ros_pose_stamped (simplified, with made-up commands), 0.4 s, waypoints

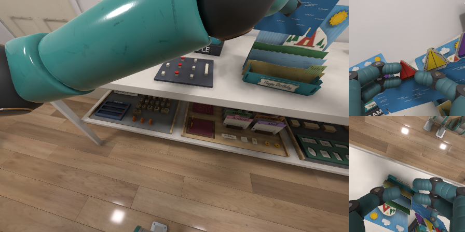R 435 -215 275, 0 0 -100, -48 88 0, 17, tips 0 -18 129, 12 16 131, -12 16 131. L 563 -47 212, 96 -30 0, -27 -85 -45, 18, tips 0 19 129, 12 -15 131, -12 -15 131. Base. Head 18 50. Camera 181 24 220, 61 20 -77, 31 -95 0
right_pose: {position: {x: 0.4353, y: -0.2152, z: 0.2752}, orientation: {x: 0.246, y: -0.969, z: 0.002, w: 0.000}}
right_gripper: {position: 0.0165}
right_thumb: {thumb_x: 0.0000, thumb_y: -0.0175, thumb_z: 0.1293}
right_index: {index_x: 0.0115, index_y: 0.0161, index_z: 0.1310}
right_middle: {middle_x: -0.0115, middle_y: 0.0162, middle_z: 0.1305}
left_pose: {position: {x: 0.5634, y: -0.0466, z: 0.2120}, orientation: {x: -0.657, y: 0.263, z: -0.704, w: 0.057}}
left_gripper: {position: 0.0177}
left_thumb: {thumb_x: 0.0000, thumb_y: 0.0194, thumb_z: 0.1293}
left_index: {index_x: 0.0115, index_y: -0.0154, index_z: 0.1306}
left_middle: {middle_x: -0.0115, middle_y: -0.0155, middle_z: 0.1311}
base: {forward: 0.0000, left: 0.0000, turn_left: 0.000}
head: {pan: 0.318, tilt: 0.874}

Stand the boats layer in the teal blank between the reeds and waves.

right_pose: {position: {x: 0.4357, y: -0.2153, z: 0.2753}, orientation: {x: 0.246, y: -0.969, z: 0.002, w: 0.001}}
right_thumb: {thumb_x: 0.0000, thumb_y: -0.0170, thumb_z: 0.1301}
right_index: {index_x: 0.0115, index_y: 0.0165, index_z: 0.1313}
right_middle: {middle_x: -0.0115, middle_y: 0.0160, middle_z: 0.1304}
left_pose: {position: {x: 0.5635, y: -0.0465, z: 0.2119}, orientation: {x: -0.657, y: 0.263, z: -0.704, w: 0.057}}
left_gripper: {position: 0.0029}
left_thumb: {thumb_x: 0.0000, thumb_y: 0.0153, thumb_z: 0.1271}
left_index: {index_x: 0.0115, index_y: -0.0118, index_z: 0.1288}
left_middle: {middle_x: -0.0115, middle_y: -0.0130, middle_z: 0.1296}
base: {forward: -0.0013, left: -0.0155, turn_left: 0.014}
